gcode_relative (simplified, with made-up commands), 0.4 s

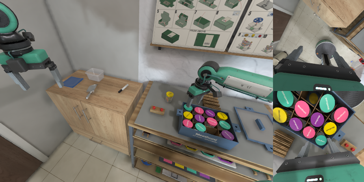R 521 -392 122, 0 -1 -100, -27 96 -1, 62. L 501 284 333, 0 0 -100, 0 -100 0, 110. Base. Camera 139 -12 568, 76 -10 -64, -14 -99 0

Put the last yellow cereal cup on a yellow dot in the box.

T1 G91 G1 X86.1 Y42.5 Z-3.9 A-0.1 B-0.1 C0.5 S62.4
T2 G91 G1 X0.2 Y0.3 Z-0.2
